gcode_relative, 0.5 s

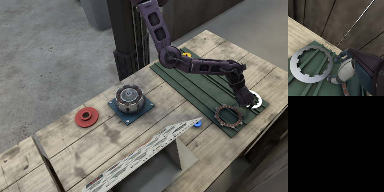R 589 -178 31, 6 13 -99, 88 -47 -1, 29, tips 13 10 104, 18 69 105, 5 34 54, -8 32 50, -18 32 46. Base. Camera 478 -855 792, -33 53 -78, 88 47 -5

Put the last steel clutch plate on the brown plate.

G91 G1 X20.0 Y45.1 Z10.1 A-0.2 B0.1 C-8.3 S29.3
